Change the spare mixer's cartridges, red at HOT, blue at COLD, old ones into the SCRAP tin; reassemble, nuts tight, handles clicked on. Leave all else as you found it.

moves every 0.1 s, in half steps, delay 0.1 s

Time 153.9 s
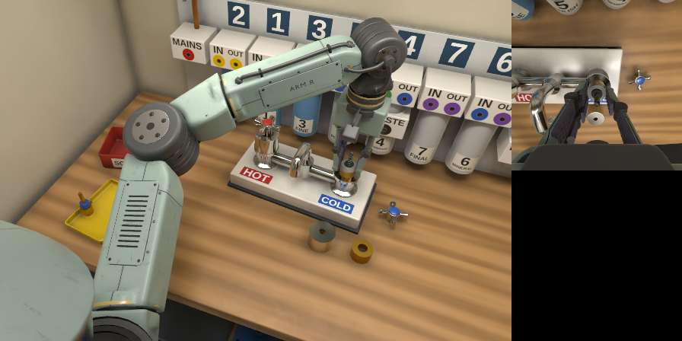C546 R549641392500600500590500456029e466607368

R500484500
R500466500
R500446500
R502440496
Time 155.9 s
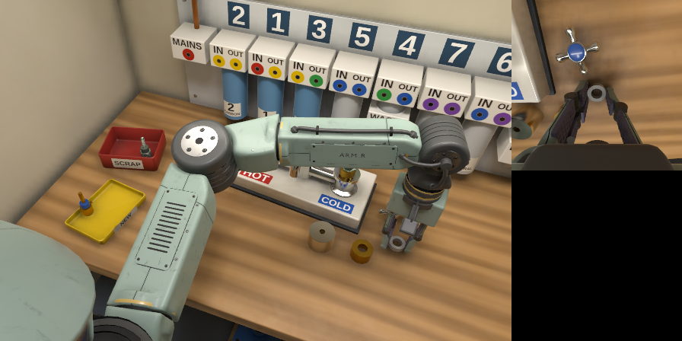C546 R572665362500600500588500453029e482616368

hold
hold
hold
hold
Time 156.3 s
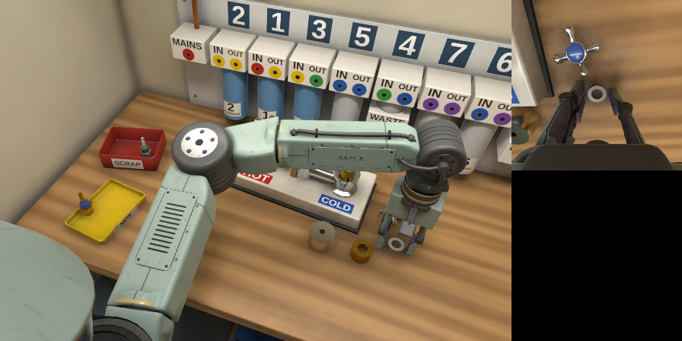C546 R572667362500600500589500454045e482617368

hold
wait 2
R500484500
R500466500
R500440500
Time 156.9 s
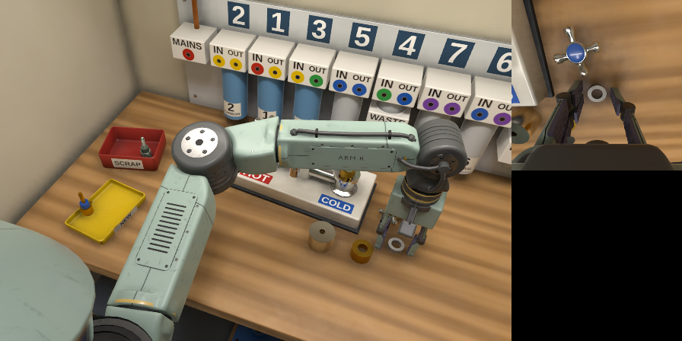C546 R572666362500600500589500454046e482616368

R498420504500500500496e502458487
R489406512e498450486
R480402526500498500500e491452487
R469406543e483458489
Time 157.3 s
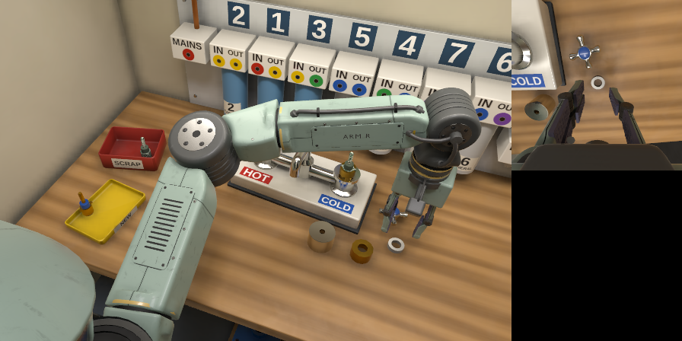C546 R571650363500600500589500453042e482609366

R458420555
R448434570
R442448578500498500500
R441466580
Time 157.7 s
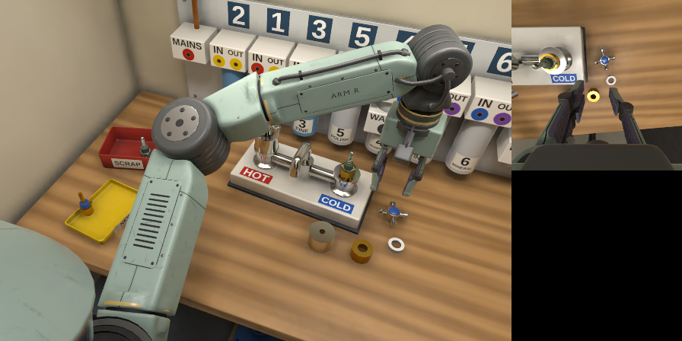C546 R563633374500600500589500454042e478602364

R442480578502498501500e466492501
R456500560e472496502
R467516544
R486540520
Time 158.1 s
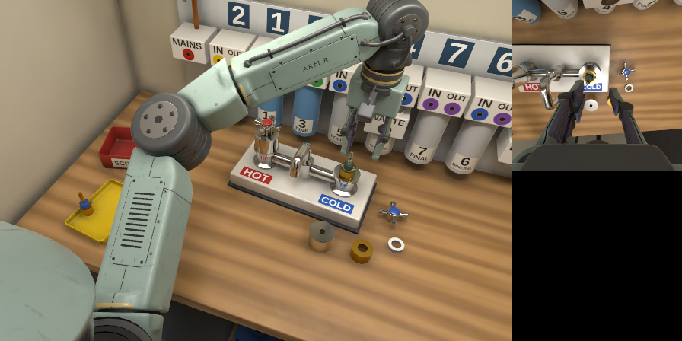C546 R551628390500600500590500456042e471600365

R496554507
R502552501
R500542500
R500526500
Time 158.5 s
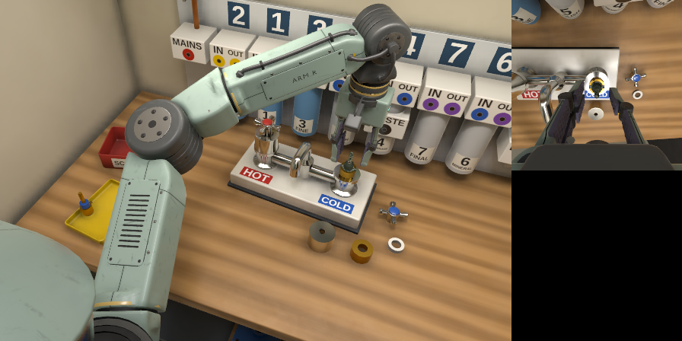C546 R549637392500600500590500455042e467606367

R500516500
hold
hold
R501500498500500500460
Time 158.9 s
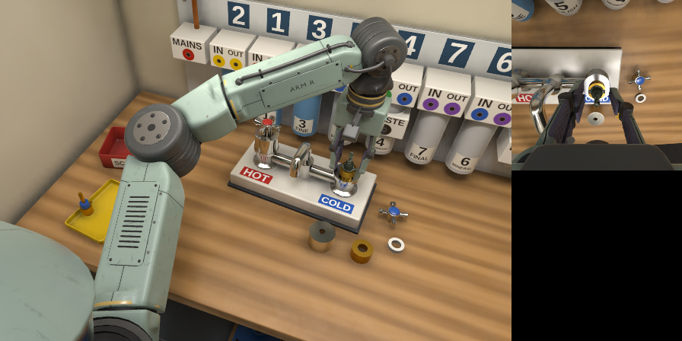C546 R549641392500600500590500456042e467608368

R501500498500500500460
R500500500500500500460
hold
hold
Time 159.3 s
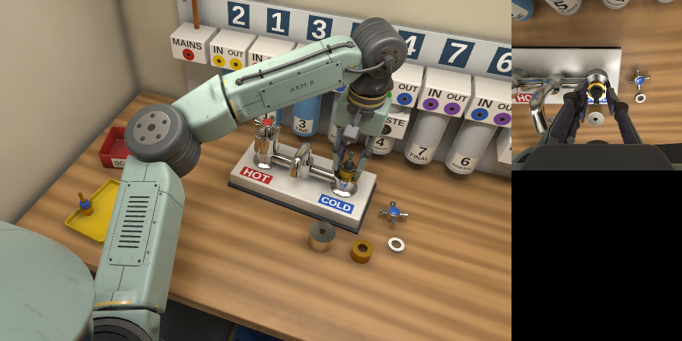C546 R549641392500600500590500456027e467608368

hold
hold
hold
hold
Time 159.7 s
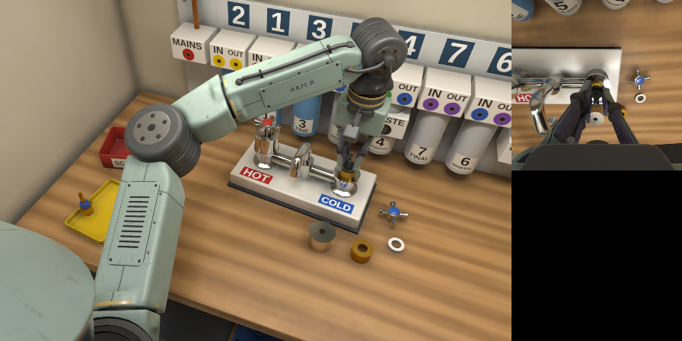C546 R549641392500600500590500456016e467608368

hold
hold
hold
R500490500e502488496
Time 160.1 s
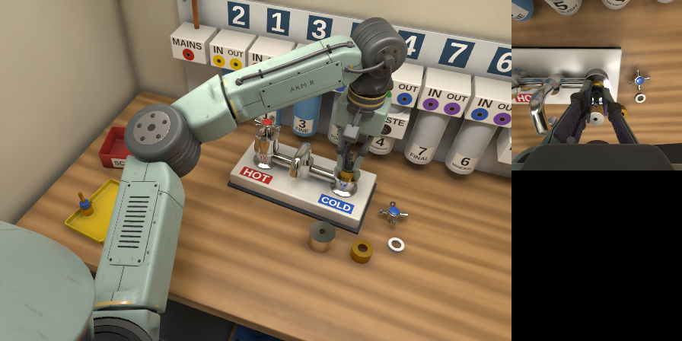C546 R549641392500600500590500456015e467608368

R500480500
R498470499
R498460499
R498448499
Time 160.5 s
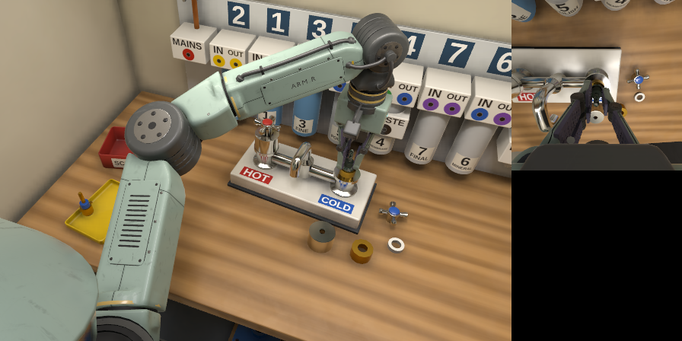C546 R549639392500600500590500456015e467606368

R493428501
R470418505
R445432510e471466487
R419460522e441478492
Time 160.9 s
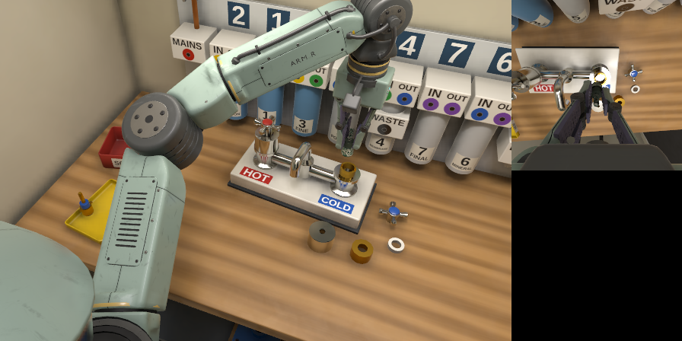C546 R545625393500600501590500455015e468601365

R404476525e426492496
R394488527e417500496
R392494526e416504493
R390500527e417508491
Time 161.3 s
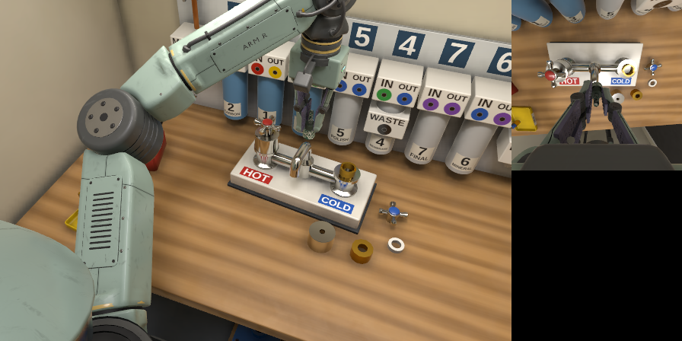C546 R525620398500600501590500456015e453598364

R391500525e421510487
R390500527e422506481
R390500527e425500475
R392500526e432498474
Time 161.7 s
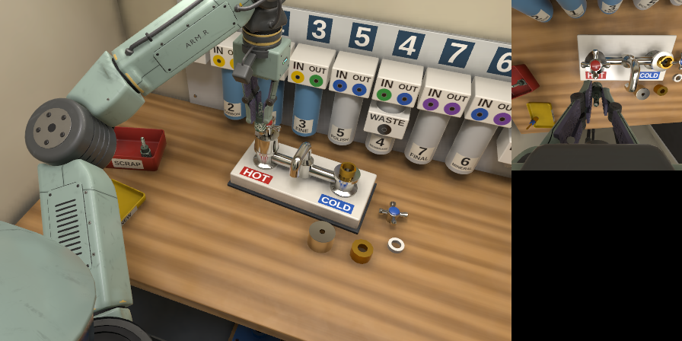C546 R502620404501600500590500456015e436600361

R390500527e434500471
R392500526e441500470
R392500526e446498470
R392504526e449502472
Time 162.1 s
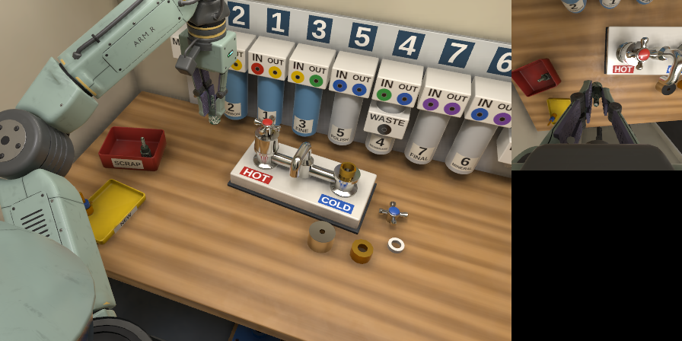C546 R480620409501600500590500456015e422600355

R392508526e452502471
R392516526e456492464
R394522527e459494466
R398530524e460510473
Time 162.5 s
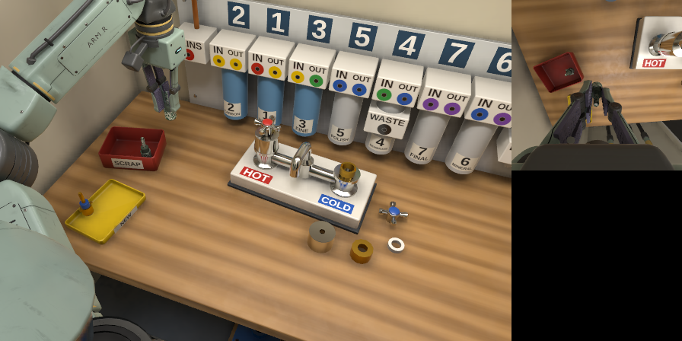C546 R457622415500600500590500456015e411600349

R401540523e463522481
R406552522e463530484
R415562522e466534487
R433568517e470536489
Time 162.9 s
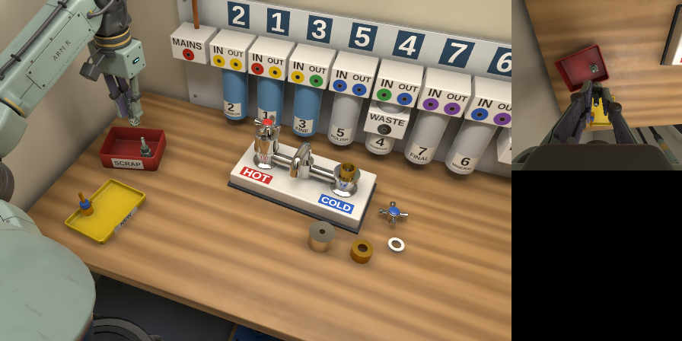C546 R437632420500600500590500456015e403603344

R453566512e475524487
R472556506e483506485
R486540502e488498487
R496524500e492506494
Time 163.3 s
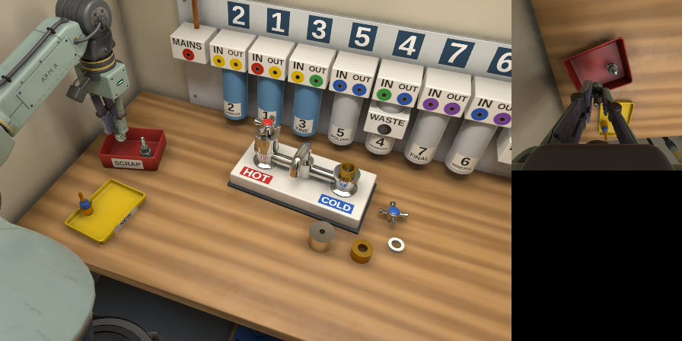C546 R428645422500600500590500456015e398608341

R500512500e496508500
R500506500e499504502
hold
hold
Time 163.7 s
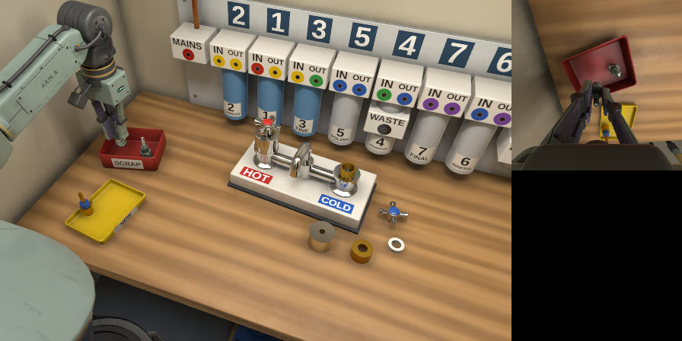C546 R427647422500600500590500456015e397609340

hold
R500512500
R499526502
R497542501
R497548501
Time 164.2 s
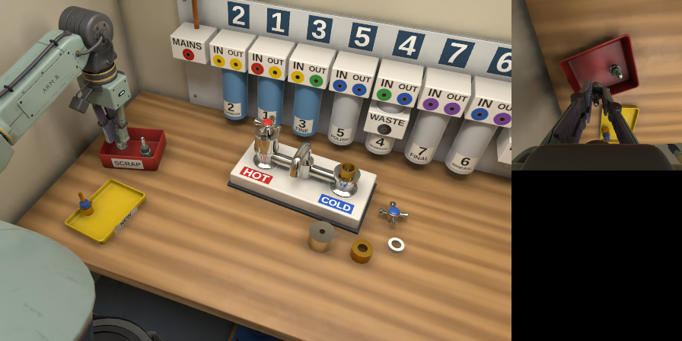C546 R427651422500600500590500456015e396611340

R500544500
R500530500e496510500
R500518500e498502499
R498510499500500500514
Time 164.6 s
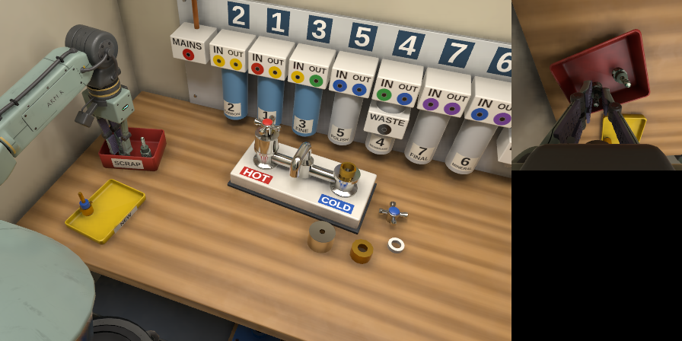C546 R427659423500600500590500456015e394615340

hold
R500502500
hold
hold
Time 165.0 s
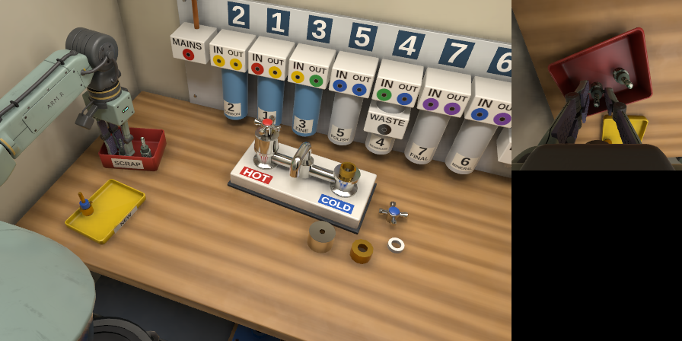C546 R427660422500600500590500456030e394616340

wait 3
R500484500
R500466500
R500444500
R499436497500494500500
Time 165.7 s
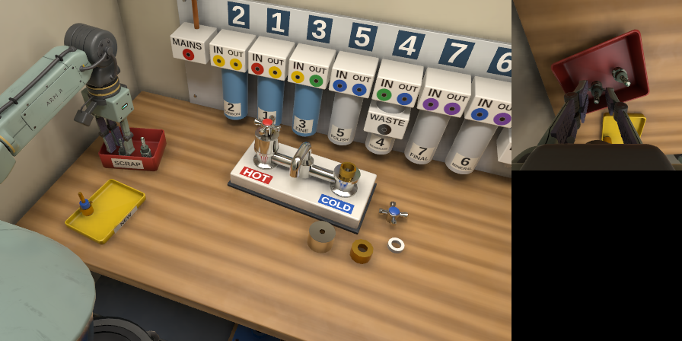C546 R427657422500600500590500456029e395614340

R496438482500462500500e504460488
R490456463500428500500e488460467
R480474434500410500500e466468440
R473492412500406500500e451478419
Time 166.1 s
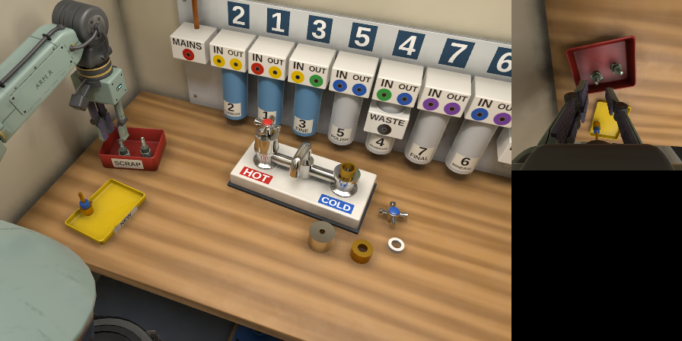C546 R426645419500600500598500480030e395607337

R467502398498404499500e447480401
R469506394498406499500e454480396
R471510402498408499500e465480401
R473512412498414499500e473482408
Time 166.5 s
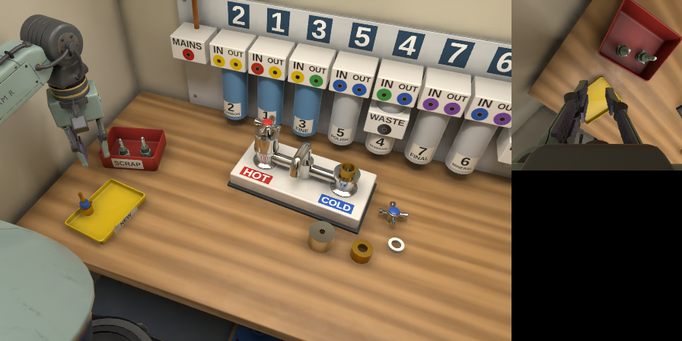C546 R420644399500600501589500545030e385602318

R481512436498446499500e483488433
R488512458
R494510477
R497508489
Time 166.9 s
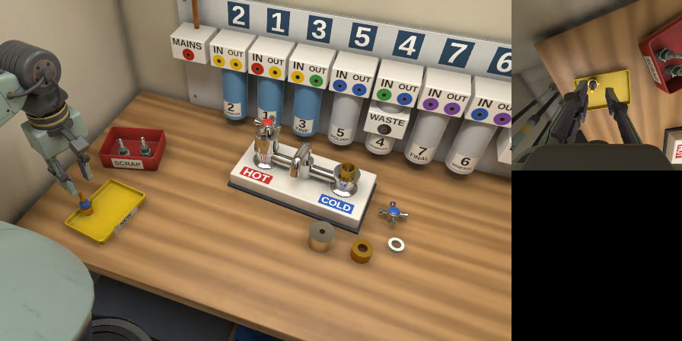C546 R416647385500600500563500577030e381600303

hold
hold
hold
R501514498500498500493
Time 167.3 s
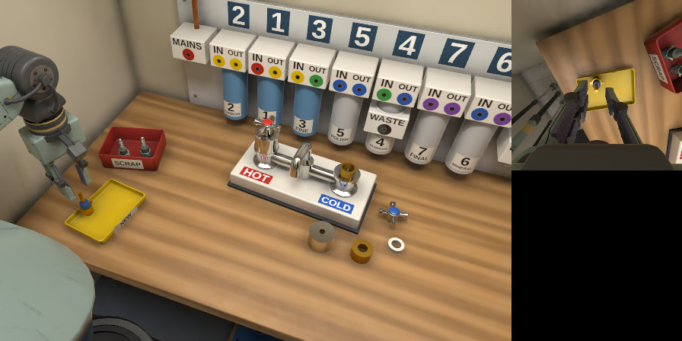C546 R415648384500600500564500577030e380601302

R501528498500496500500
R501544498500494500500
R503550499e493516496
R503546499
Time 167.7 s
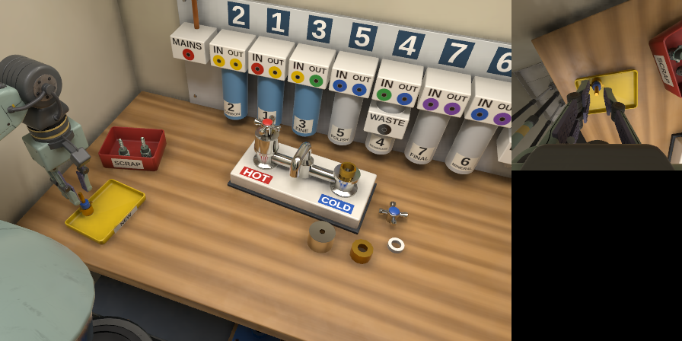C546 R415653383500600500562501579022e379603302

R501532498
R500520500
R500512500
hold
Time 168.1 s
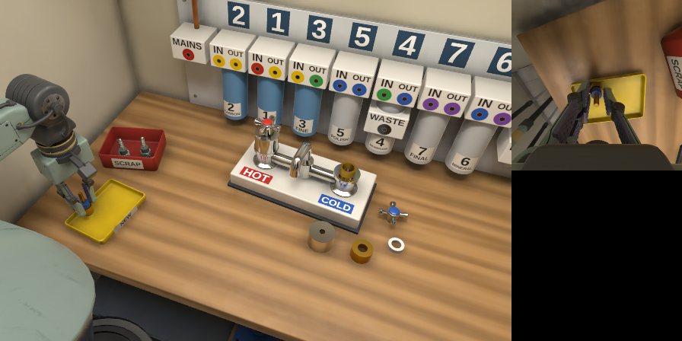C546 R416660383500600500561500579023e378606301

R500506500500498500500
R498504499500498500477
R498504499
hold
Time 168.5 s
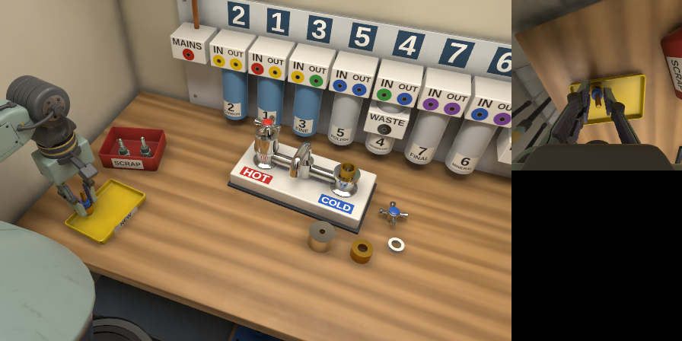C546 R416660383500600500560500580022e378606301

hold
hold
hold
hold
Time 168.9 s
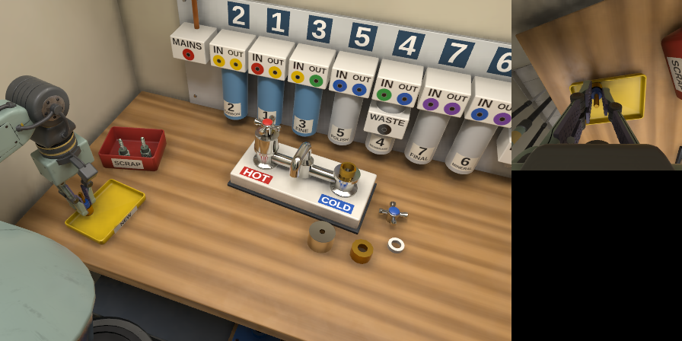C546 R416660383500600500560500580016e378606301

hold
hold
hold
R500488500
R502470501498502499500
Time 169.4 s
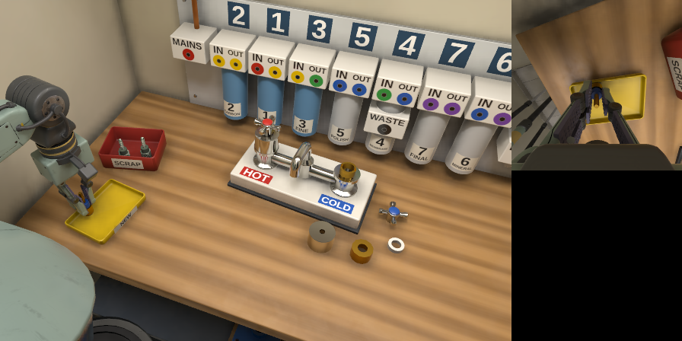C546 R416660383500600500560500580016e378606301

R509444500500506500500e510474503
R518426500500512500500e515464505
R535422502500516500500e513480522
R554428505500516500500e513498540
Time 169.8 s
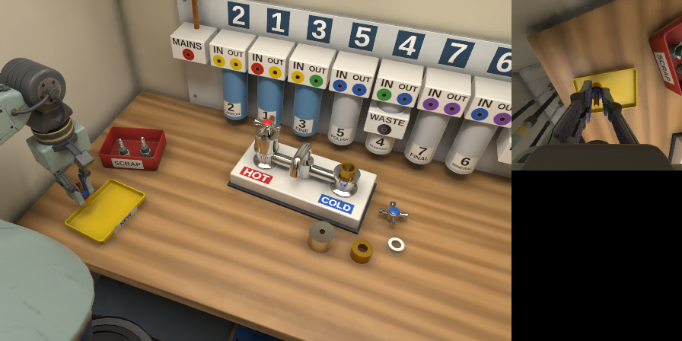C546 R417650383500600500564500577016e380601302

R575436507500518500500e518496552
R588440507500518500500e526486558
R597448507500516500500e531490567
R606454507498518499500e536498579
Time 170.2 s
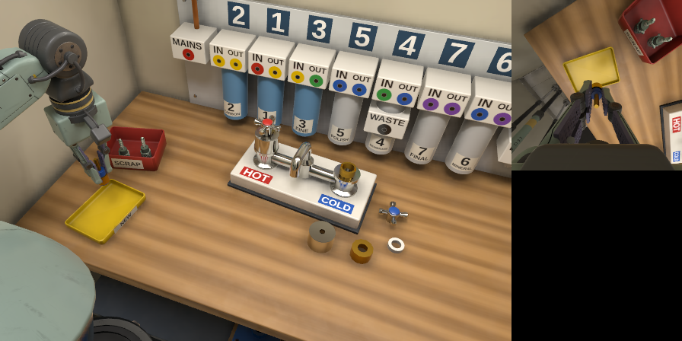C546 R431636384500600500573500568016e384599312

R608462508498518499500e543492578
R608468508500518500500e550480568
R609472506500516500500e555478564
R613474508501518498500e561486569
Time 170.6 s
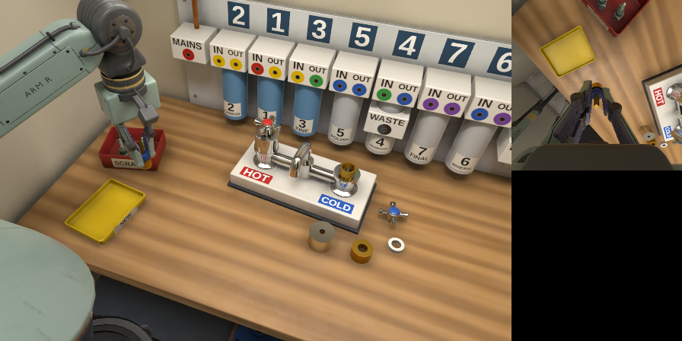C546 R457627386499600500582501557016e396596331

R614480509501518498500
R614484509501518498500
R613486508501516498500
R613488508501518498500e580480550
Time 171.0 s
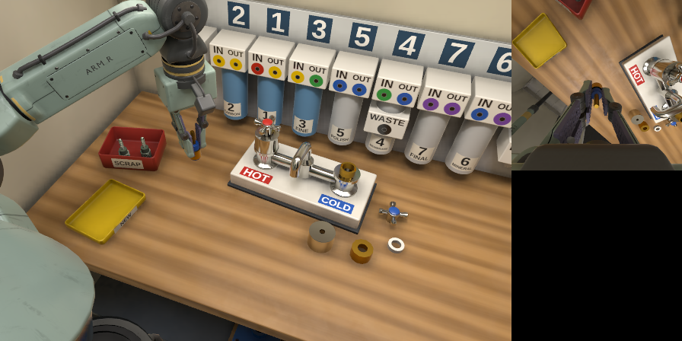C546 R478623387500600500588501548016e407593341

R614492509500518500500e586480546
R613494508500518500500e588486543
R613496508501518498500e591492542
R614500509501516498500e594496537
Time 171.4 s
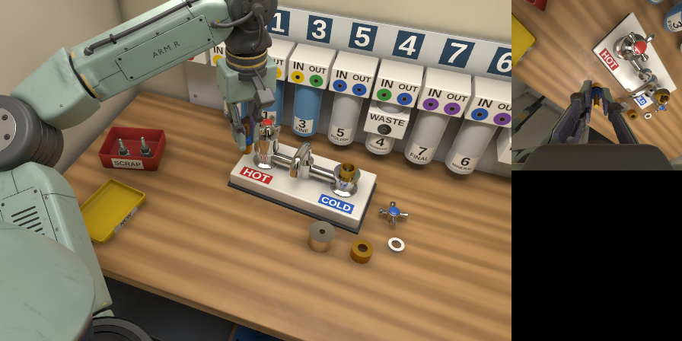C546 R501621389499600499593501536016e425590351

R613502508503516499500
R614504509503518499500
R612512510501518498500
R607524510501518498500e596514518
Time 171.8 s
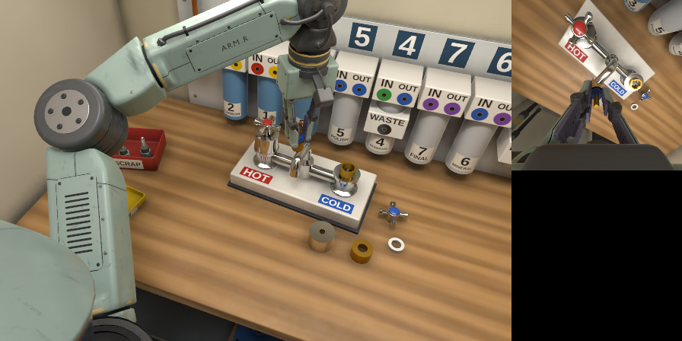C546 R525621390499600500597501524016e447590359

R597538509501518498500e583518513
R580544507503516499500
R551544506501510498500
R525538504
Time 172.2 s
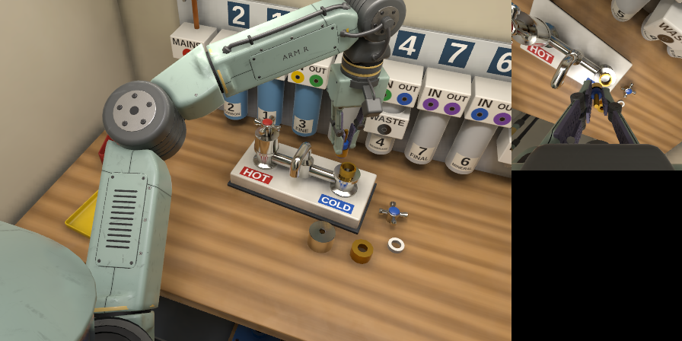C546 R546628392499600500599501512016e465593362

R508528502
R502516501
hold
hold
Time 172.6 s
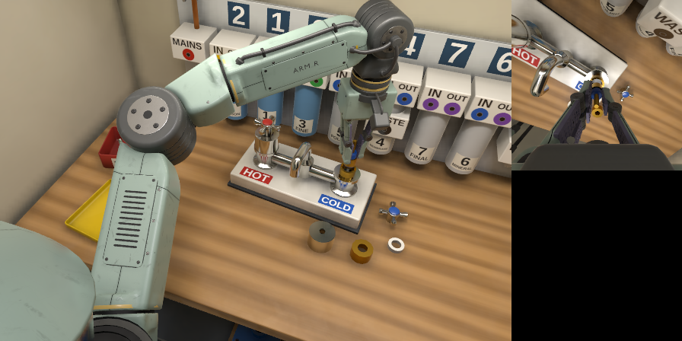C546 R549634392500600500599500510016e467597364

R500500500
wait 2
R500502500
R502506501500502500500
R502512501500512500500
R500514500500522500500
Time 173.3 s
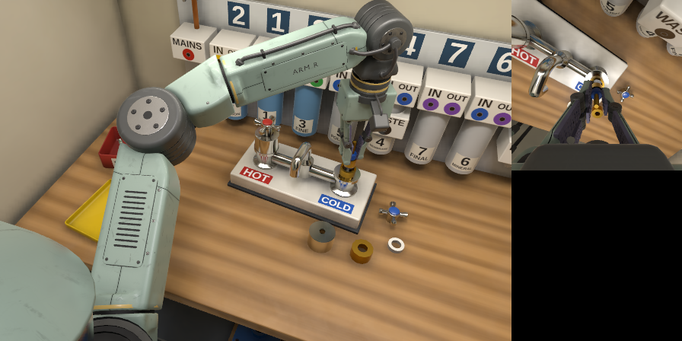C546 R549635392500600500600500510016e467597364

R500514500500530500500
R500512500500532500500e498506504
R500512500500532500500e498506504
R500514500500534500500e498508504
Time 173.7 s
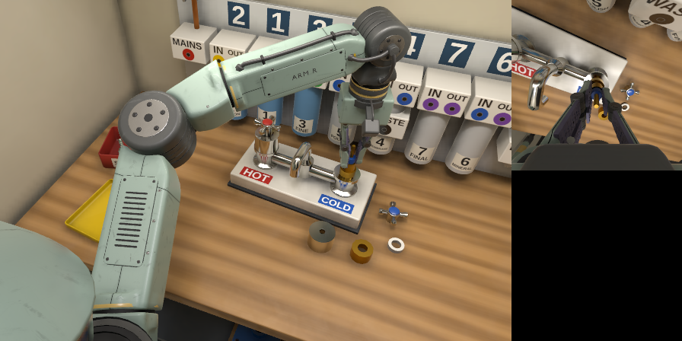C546 R549637392500600500600500491016e466599365

R500520500499534502500e497514505
R500528500499534502500e498516508
R500534500499532502500
R500538500499526502500
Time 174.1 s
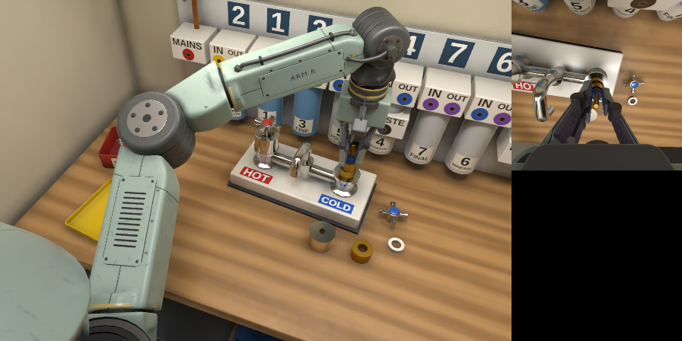C546 R549637392501600500594499467015e466600365

R500540500498520504500
R500518500499516502500
R500504500500510500500
hold
